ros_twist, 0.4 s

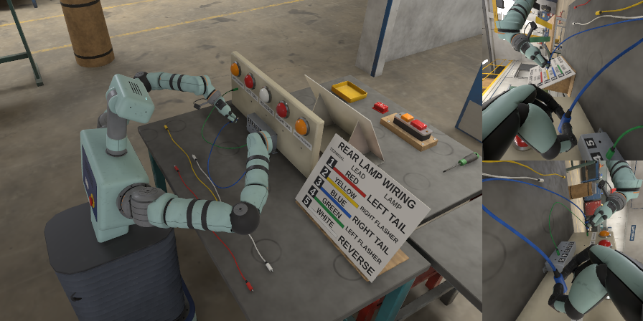R 581 -128 170, 57 1 -82, 0 100 0, 2, tips 15 28 91, 15 48 92, 5 37 53. L 580 123 170, 57 -12 -81, 0 99 -14, 2, tips 15 -28 90, 16 -48 92, 5 -38 53. Base. Camera -27 -1076 1089, 36 68 -65, 88 -47 -1

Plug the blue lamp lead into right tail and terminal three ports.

right_twist: {linear: {x: 0.000, y: 0.004, z: 0.001}, angular: {x: 0.00, y: 0.00, z: 0.00}}
right_gripper: {position: 0.000}
right_thumb: {thumb_x: 0.000, thumb_y: 0.000, thumb_z: 0.000}
right_index: {index_x: 0.000, index_y: 0.000, index_z: 0.000}
right_middle: {middle_x: 0.000, middle_y: 0.000, middle_z: 0.000}
left_twist: {linear: {x: 0.000, y: 0.005, z: -0.001}, angular: {x: 0.00, y: 0.00, z: 0.00}}
left_gripper: {position: 0.000}
left_thumb: {thumb_x: 0.000, thumb_y: 0.000, thumb_z: 0.000}
left_index: {index_x: 0.000, index_y: 0.000, index_z: 0.000}
left_middle: {middle_x: 0.000, middle_y: 0.000, middle_z: 0.000}
cmd_vel: {linear: {x: 0.091, y: 0.188}, angular: {z: -0.021}}
